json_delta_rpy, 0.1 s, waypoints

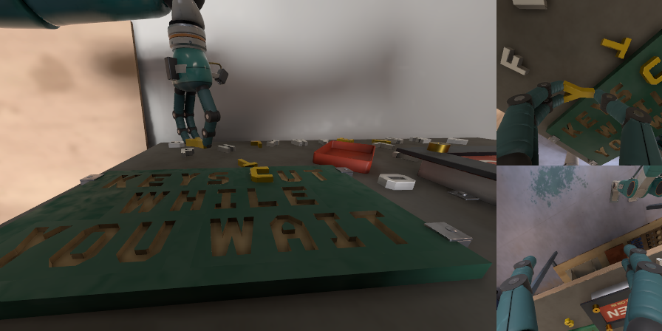R 287 -495 155, 0 -1 -100, 0 100 -1, 126, tips 0 -75 146, 12 74 147, -12 74 147. L 464 239 71, 1 0 -100, -40 -92 0, 42, tips 0 30 145, 12 -29 146, -12 -29 147. Base. Camera 183 31 132, 88 32 -34, 34 -94 0

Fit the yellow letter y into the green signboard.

{"right": {"position": {"x": 0.7, "y": -0.6, "z": -1.3}, "rotation": {"roll": 0.5, "pitch": -0.2, "yaw": 0.0}, "index": {"index_x": 0.0, "index_y": -0.1, "index_z": 0.0}, "middle": {"middle_x": 0.0, "middle_y": -0.1, "middle_z": 0.0}}, "left": {"position": {"x": -49.3, "y": -17.7, "z": -0.3}, "rotation": {"roll": 0.0, "pitch": 0.2, "yaw": -29.0}, "grip": 0.21, "thumb": {"thumb_x": 0.0, "thumb_y": -13.0, "thumb_z": -3.6}, "index": {"index_x": 0.0, "index_y": 11.0, "index_z": -2.2}, "middle": {"middle_x": 0.0, "middle_y": 10.0, "middle_z": -2.9}}, "base": {"forward": -0.4, "left": 0.0, "turn_left": 0.0}}
